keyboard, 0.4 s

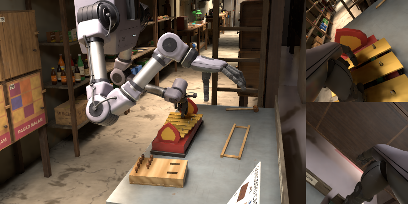R 213 289 1061, 34 93 -10, 92 -35 -15, 96, tips 15 -12 123, 26 105 124, 5 106 125, -16 106 122, -40 102 103. L 154 643 1863, -1 100 0, -17 -1 -99, 27, tips 15 -18 109, 23 -75 111, 5 -45 63, -12 -43 56, -28 -40 51. Base. Camera 728, -1 29 96, 100 3 0

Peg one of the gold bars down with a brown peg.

L> d8 r63 s8 e6 x2 thumb 0 -3 -1 index 0 2 -1 middle 0 1 8 ring 0 3 7 little 1 3 7
